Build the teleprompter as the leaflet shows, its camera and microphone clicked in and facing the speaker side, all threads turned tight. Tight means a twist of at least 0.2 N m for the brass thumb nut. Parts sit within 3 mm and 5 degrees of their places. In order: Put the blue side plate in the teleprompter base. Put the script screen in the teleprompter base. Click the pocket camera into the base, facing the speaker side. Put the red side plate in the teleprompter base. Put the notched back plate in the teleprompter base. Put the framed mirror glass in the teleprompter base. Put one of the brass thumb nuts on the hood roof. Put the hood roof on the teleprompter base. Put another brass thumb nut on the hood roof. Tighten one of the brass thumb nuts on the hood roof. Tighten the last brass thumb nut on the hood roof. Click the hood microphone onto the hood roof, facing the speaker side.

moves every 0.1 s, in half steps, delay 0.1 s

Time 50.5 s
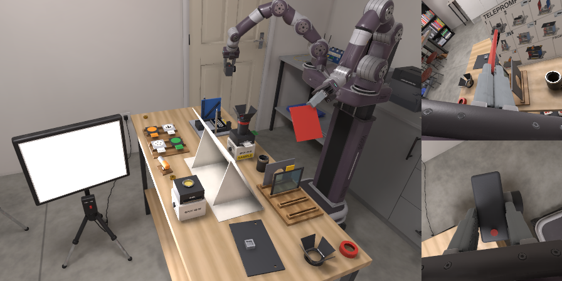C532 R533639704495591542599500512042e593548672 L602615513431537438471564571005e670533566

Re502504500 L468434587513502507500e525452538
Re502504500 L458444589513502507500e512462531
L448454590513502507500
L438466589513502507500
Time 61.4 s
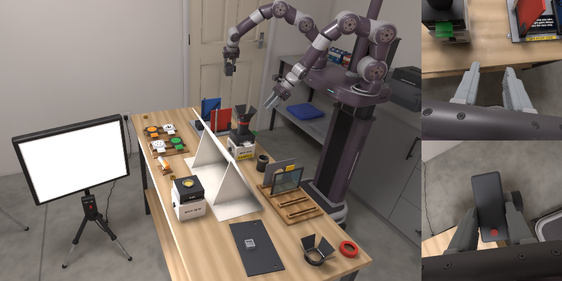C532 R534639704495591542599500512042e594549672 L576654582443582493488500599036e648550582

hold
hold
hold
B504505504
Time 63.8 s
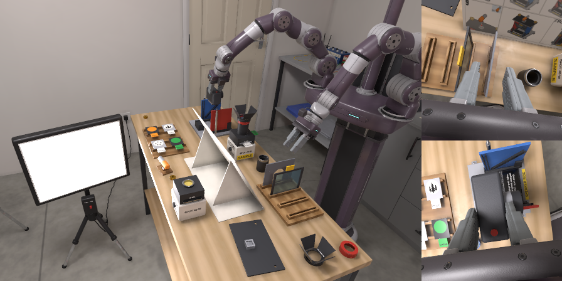C532 R509639595484591539592500538042e576549580 L583655489447582478462501592036e652550508

hold
hold
hold
R500496500
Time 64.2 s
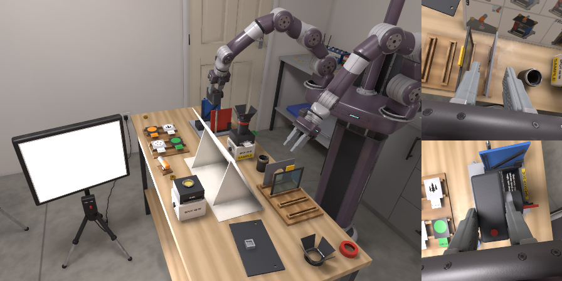C532 R509639595484591539592500538042e576549580 L583655489447582478462501592036e652550508

R488496503
R471498510
R449508520
R436526527
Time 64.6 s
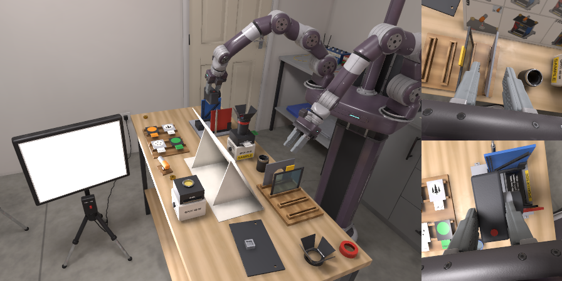C532 R504639596484591539593500538042e574552581 L583655488447582478462501592036e652550508

R443552522
R463574515
R482586507
R496584502
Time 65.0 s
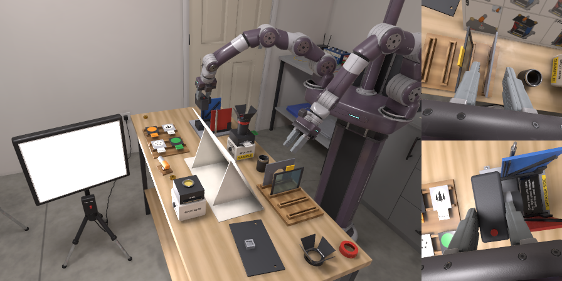C532 R493652601485591539593499538042e565566583 L583655489447582478462501593036e653550508

R502566500500500502500
R504544500
R504520500
hold
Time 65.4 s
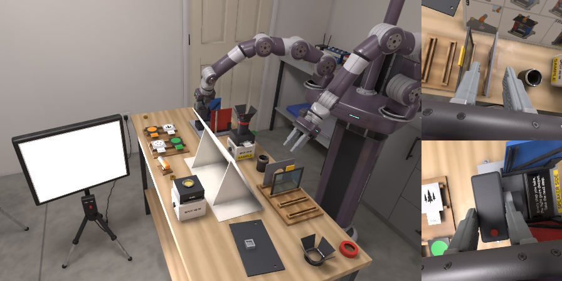C532 R493666601484591539593500538042e561577583 L583655488447582478462501592036e653550508

hold
hold
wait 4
R504498502
R506504504
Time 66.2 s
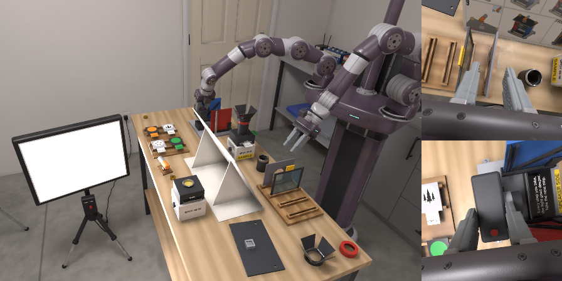C532 R493666601484591539593500538042e561577583 L583655488447582478462501592036e653550508

R507510508500502500500
R505516512
R503518512
R505516508502502502500
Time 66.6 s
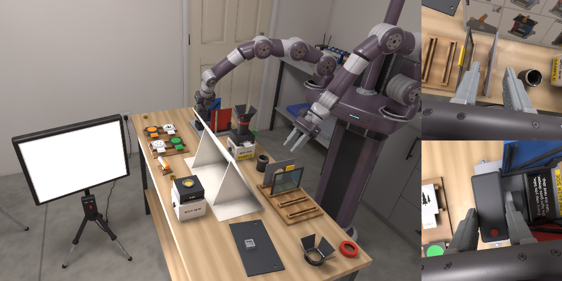C532 R493670603485591539593500537042e561579584 L583655488447582478462501592036e653550508

R504514504
R504512500
R502510500
R504506500
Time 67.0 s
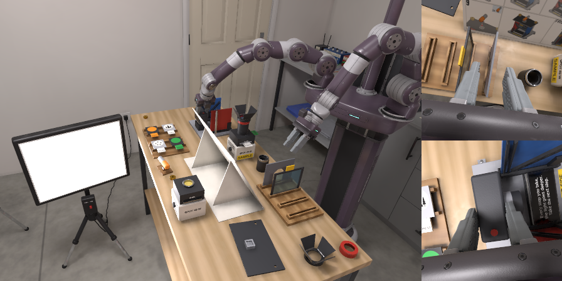C532 R493674604484590540593500536042e560582584 L583655488447582478462501592036e653550508

R504502500
hold
R504498500
hold
hold
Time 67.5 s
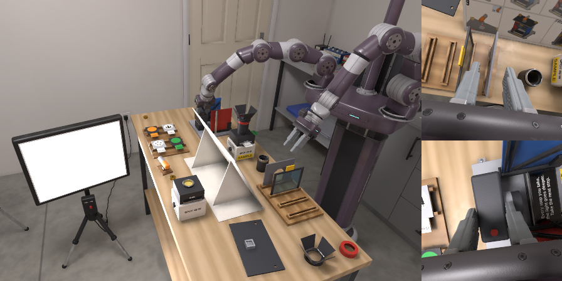C532 R493675604484590540593501536042e560583584 L583655488447582478462501592036e653550508

R504504500
R504510500
R504518500
R504524500
R504526502
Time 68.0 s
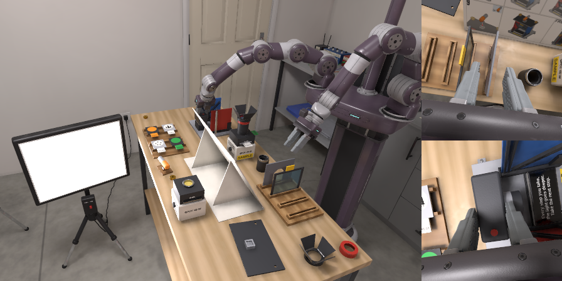C532 R493675604483590541593501536042e560585584 L584655488447582478462500592036e652550508

R504528502
hold
R506528500498500498500
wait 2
R506524500
R506518500
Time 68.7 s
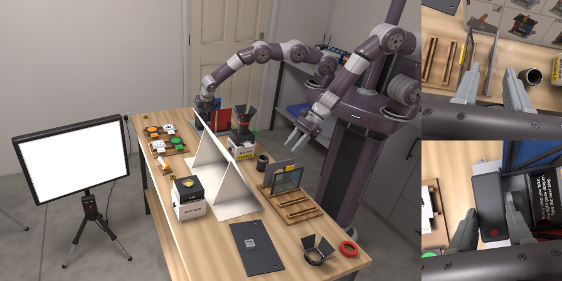C532 R493675604484590541593501536042e559585584 L584655488447582478462500593036e652550508

R506510500
R506502500500500500500
R506496500
R504492500
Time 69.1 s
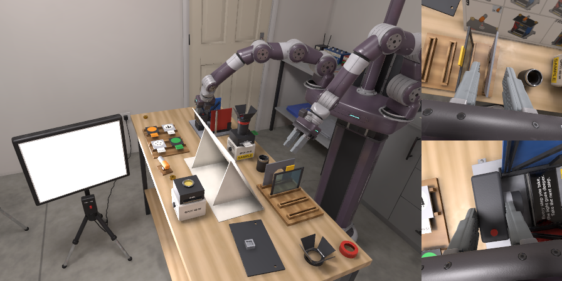C532 R493675604484590541593501536042e560584584 L583655488447582478462501592036e652550508

hold
hold
R504494500500500500515
hold
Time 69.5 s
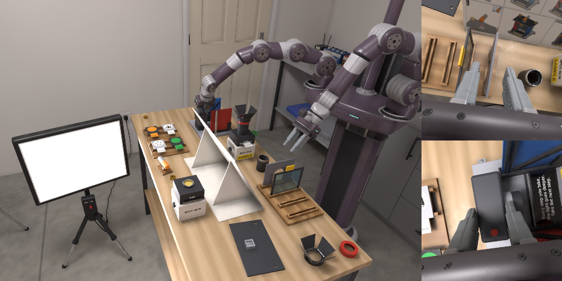C532 R493675604484590541593501536042e560584584 L583655488447582478462501592036e653550508

hold
hold
R504494498
R506484494
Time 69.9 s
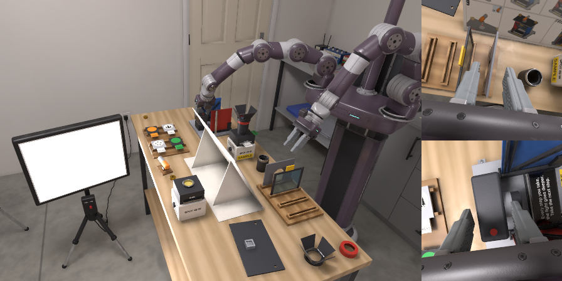C532 R493674604484590541593501536057e560583584 L583655488447582478462501592036e653550508

R509472487
R511458483
R511454481500500500480
R509462483
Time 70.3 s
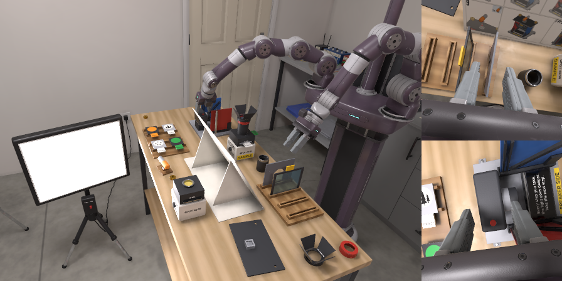C532 R495667601483590541593501536051e562577582 L583655488447582478462501592036e653550508

R507478489
R504490496
hold
hold
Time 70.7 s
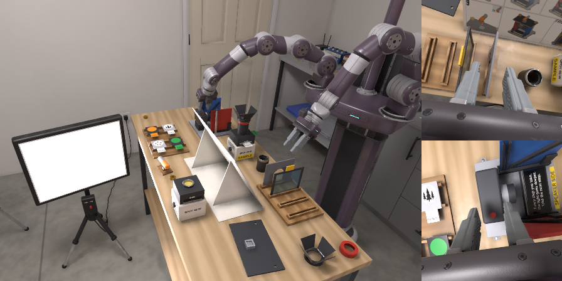C532 R495664599484590541593501536037e562575581 L583655488447582478462501592036e652550508

hold
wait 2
L500508500
L496520498
L490534497500502500500
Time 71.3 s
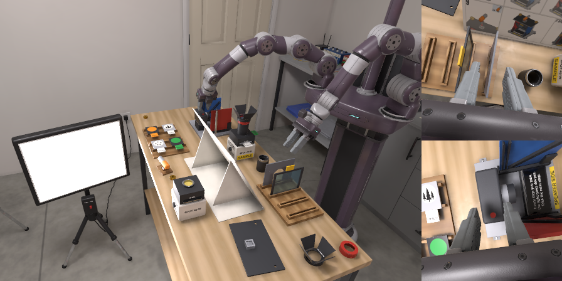C532 R495664599484590541593501536037e562575581 L582657488447582478462501592036e651552508

L486542497
L484542495
L484536495
L483532493
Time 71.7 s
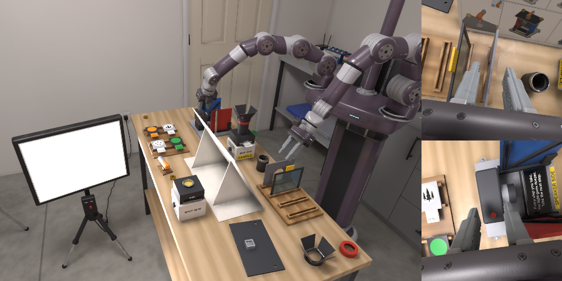C532 R495664599484590541593501536037e562575581 L579665488447582478463501593036e648558507

L485528493
L485526493
L487522493
L490516495500500500500
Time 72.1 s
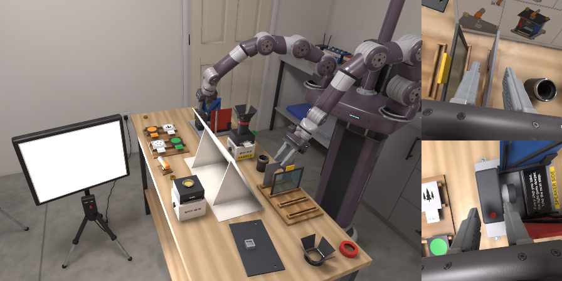C532 R495664599484590541593501536037e562575581 L575671486447582478463501593036e644565506

L496510496
hold
L502500500
hold
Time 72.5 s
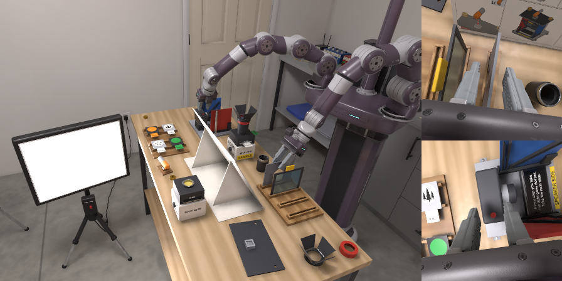C532 R495664599484590541593501536037e562575581 L574673485448582478463501593036e642567505

hold
L502498500500500500464
hold
L504498500
hold
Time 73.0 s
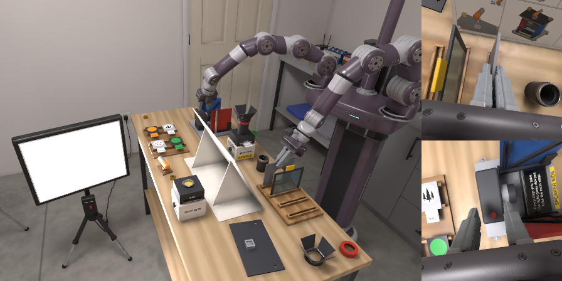C532 R495664599484590541593501536037e562575581 L574673486448582478463501593007e642567506

R506494498 L504496500
R511486489498496500500 L502490500
R520474478498492498500 L502478500
R535456459498486498500 L504462500500502500500
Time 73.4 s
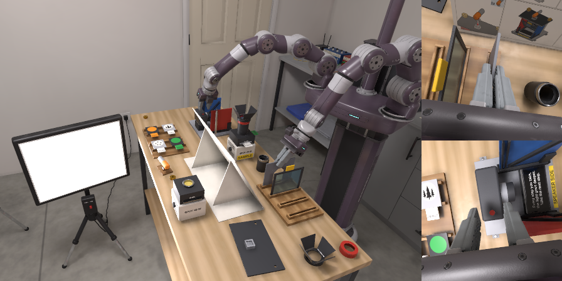C532 R497662597483590539592500539037e564571581 L574671486448582478463501593007e642566506

R548442444496478496500 L504446500500504500500
R557432434494474496500 L504428500500508500500
R561428429494472496500 L502412500500516500500
R561428427494472496500 L502400500498522500500
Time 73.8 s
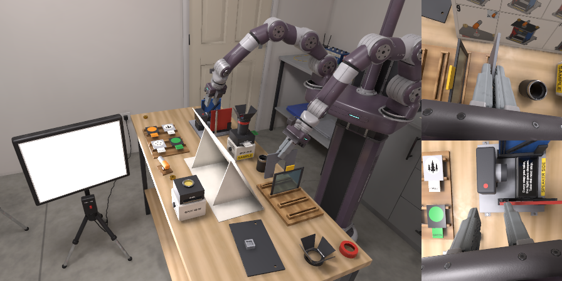C532 R506651586478592534585501552037e571558577 L574660486447582481467501594007e645558506

R561430427496472496500 L500390498496528502500
R561434425496472496500 L498388494494530502500
R565440423496470498500 L497390486492530503500
R566446419496468498500 L492396471490530501500e535462491
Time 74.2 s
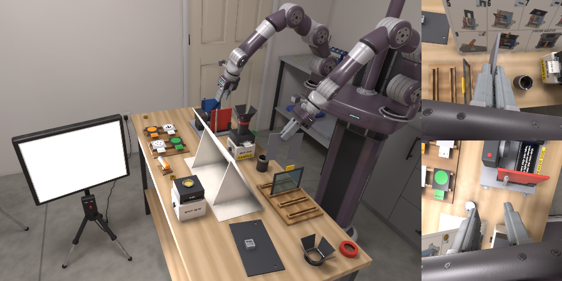C532 R518637570473593526572502569037e584544573 L573637485442581489487504599007e654544505

R570454415496466498500 L485408453488526501500e523480486
R572466413496466500500 L477432430486522497500
R572480413496466500500 L474456414486520495500
R572490411496464502500 L471476406485518493500
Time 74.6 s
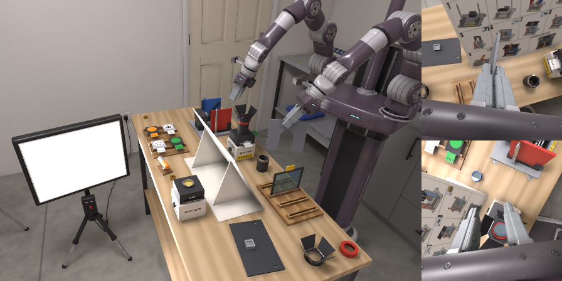C532 R532629552467593516554504584037e598534569 L569620474442581493506512599007e659539502

R574494408496464504500 L472490412485514493500
R576496408498464504500 L479496431488510495500
R578498410498464504500 L487496455492508497500
R576502412498466506500 L497496480
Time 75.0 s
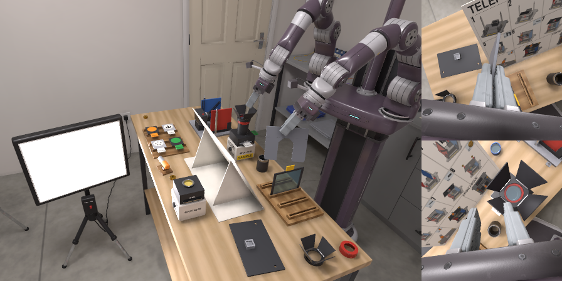C532 R549628530460592505527506596037e610531564 L563619456446584492518520596007e651544492

R574508412498466506500 L500498496
R570514415498468506500
R570522417501468508500
R568530419501470508500
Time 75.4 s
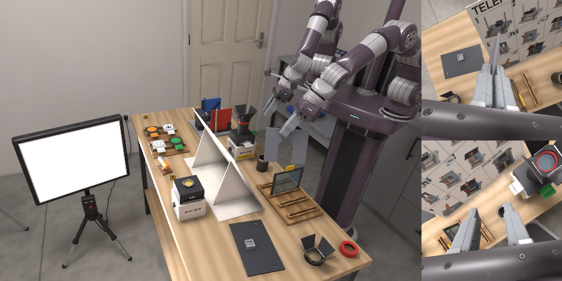C532 R562630514456590497507507600037e615532559 L563619455446584492518521596007e651544491

R566534419501472508500
R564536421501474508500
R563538425501474510500
R561540427501474510500
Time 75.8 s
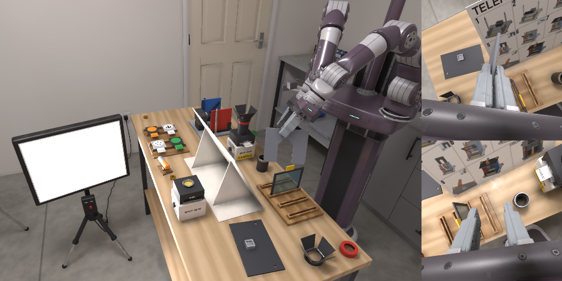C532 R575637497452587489487505599037e620537550 L563619455446584492518521596007e651544491

R559540430501476510500
R557540432501476510500
R553536436501478508500
R543528451500484506500
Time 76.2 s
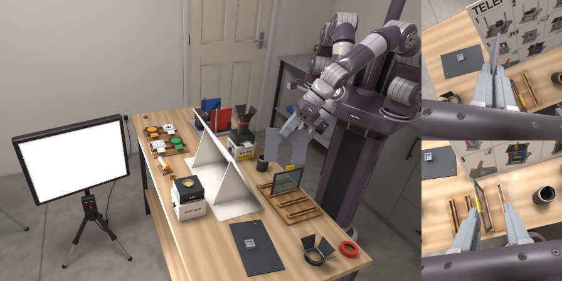C532 R587646482448583482470501595037e626545539 L563619455446584492518521596007e651544491

R528520468500488504500
R513510487
R506502498498498502500
hold
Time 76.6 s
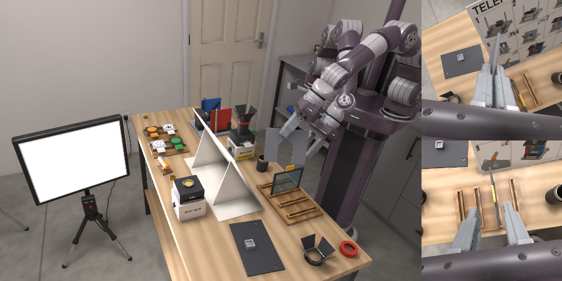C532 R591650476447582479463500593037e630551534 L563619455446584492518521596007e651544491

R500498502
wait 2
R498500504 L500498504
L498498506
R498498504
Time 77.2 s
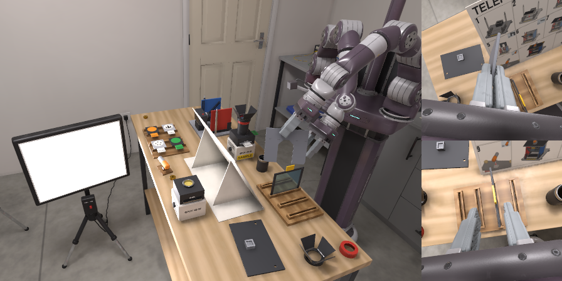C532 R591650476446582479463500593037e630551534 L563619455446584492518521596007e651544491

hold
hold
hold
R496508502
R490518501500500498500
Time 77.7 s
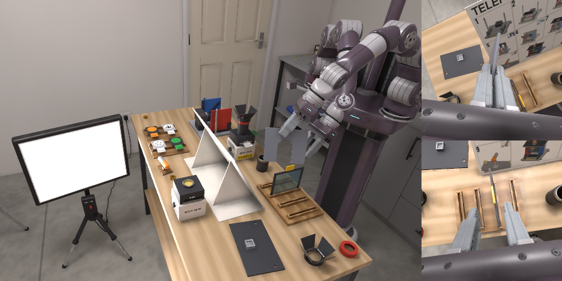C532 R591650476446582479463500593037e630551534 L562619455446584492518521596007e650544492

R482528499
R476534496
R476536496
R478532496
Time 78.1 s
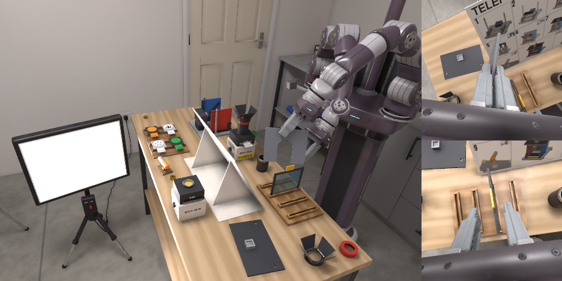C532 R587656476447582479464500593037e627555531 L562619455446584492518521596007e650544492

R482530495
R484528495
R486524495
R486520497
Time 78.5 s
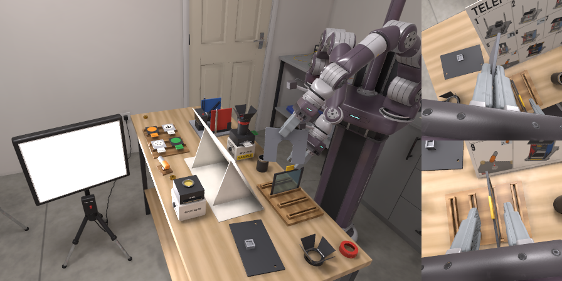C532 R582663474447582479464500593037e623562528 L562619455446584492518521596007e650544492

R488516499
R492510499
hold
hold
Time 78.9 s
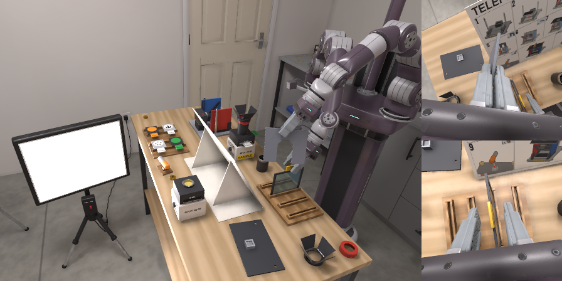C532 R580667473447582479463500593037e622565527 L562619455446584492518521596007e650544492

hold
hold
R500498502500500500464
hold
hold
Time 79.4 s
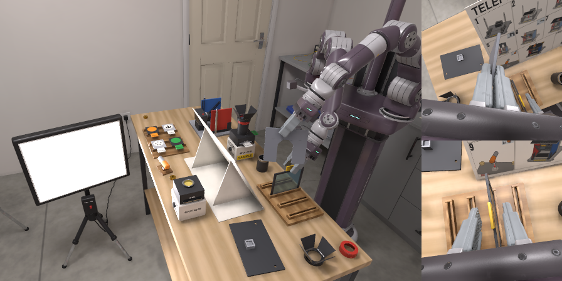C532 R580667473447582479463500593005e622565527 L562619455446584492518521596007e650544492

hold
hold
R502490502
R502478504
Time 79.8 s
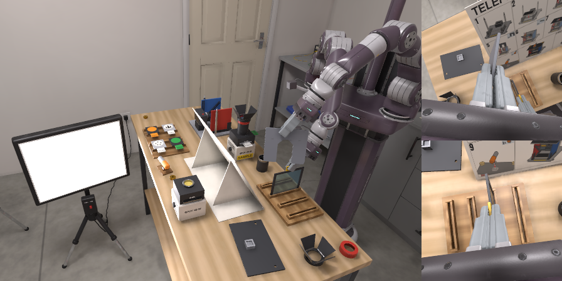C532 R580667473447582479463500593004e622565527 L562619455446584492518521596007e650544492

R500462504
R497448508496502500500
R487430517488508501500
R478420528478516500500
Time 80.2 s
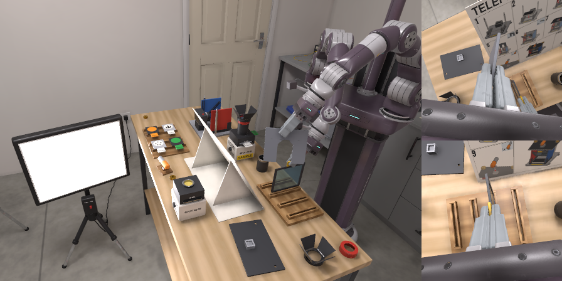C532 R580660473447582478464501593004e622559529 L562619455446584492518521596007e650544492

R469412538468522500500
R461406549462528499500
R458402551456530497500
R456400551454532495500
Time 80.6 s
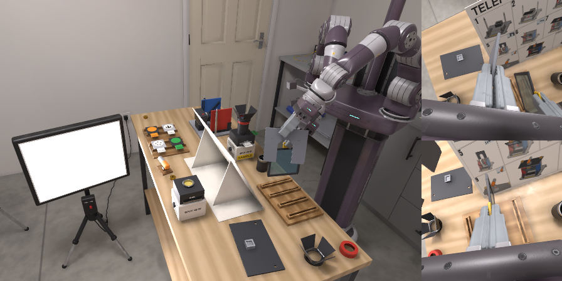C532 R574642481444577469478522595004e622547543 L562619455446584492518521596007e650544492

R460404551454530495500
R459406549456528495500
R463412547459524493500e512472575
R467420543463520493500e510468559 Le498500498
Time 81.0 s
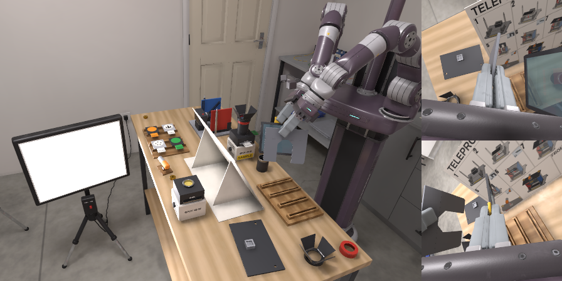C532 R564619492438565456500556583004e625538568 L562619456446584492518521596007e650544491

R474438532472514496500e509476543
R484460521482510497500e506486526
R493480511e503492510 Le498500500
R498490504e500498504
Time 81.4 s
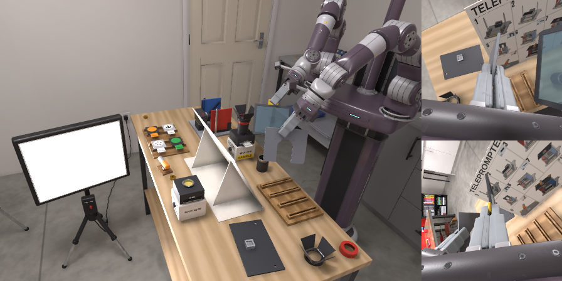C532 R560609498436559451509570571004e627534574 L562619456446584492518521596007e650544491

R502498502498500500500
hold
R502498502
hold
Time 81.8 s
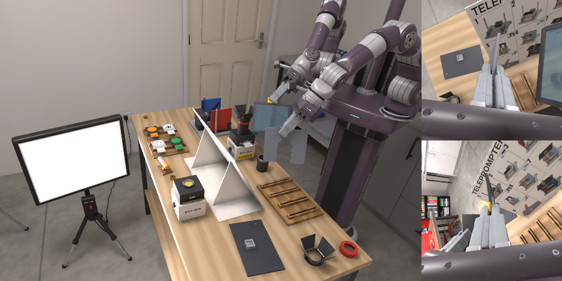C532 R559608499436558450510571570003e627534575 L562619456446584492518521596007e650544491

B500500495
B501500487
B502501478
B503501469
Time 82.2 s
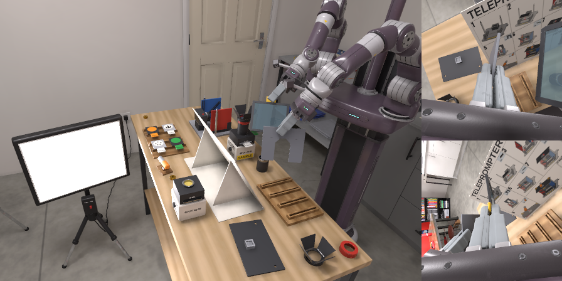C532 R558608501434558452511571570003e627534575 L560619458445584493520521596007e649544492

B504501459
B505500451
B505501444
B506501437
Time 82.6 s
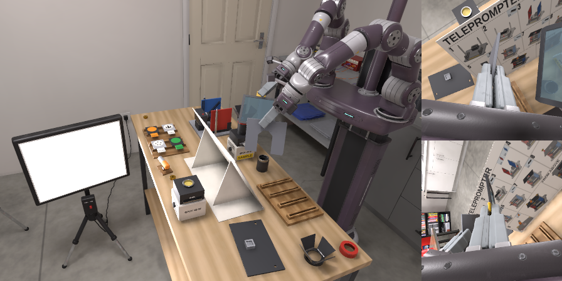C532 R549608516429558461520571568003e628534580 L546619473445584500532521592007e640544494

B506501432
B507501426
B507501422
B507501420
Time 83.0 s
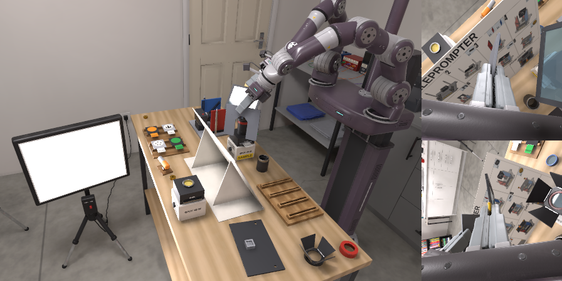C532 R541608541422558476534571562003e630534588 L528619500446584512551521584007e625544501

B507501418
B508501417
B508501416
B507501419
